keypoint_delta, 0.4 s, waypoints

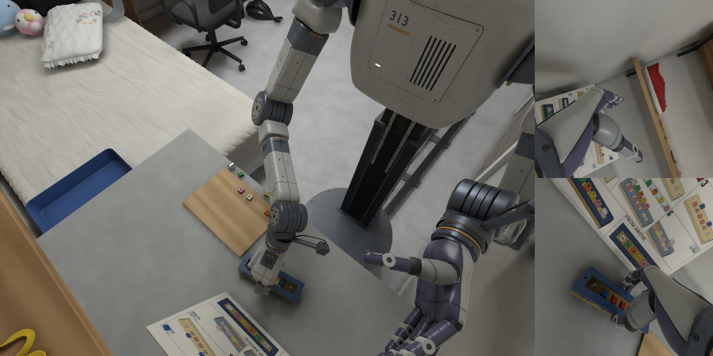R -18 825 199, -4 100 7, -49 4 -87, 50, tips 15 12 124, 23 77 126, 7 77 125, -10 42 56, -22 42 51. L 127 385 55, -97 -14 -18, -14 -26 95, 96, tips 15 12 123, 21 -106 124, 4 -106 125, -13 -107 122, -28 -104 102. Base. Camera 1642, -3 85 53, 100 3 0

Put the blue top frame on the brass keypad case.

R500504500493501487508499513t501513499i500494499m500495499r500500500l501499501 L500500500 B500500500
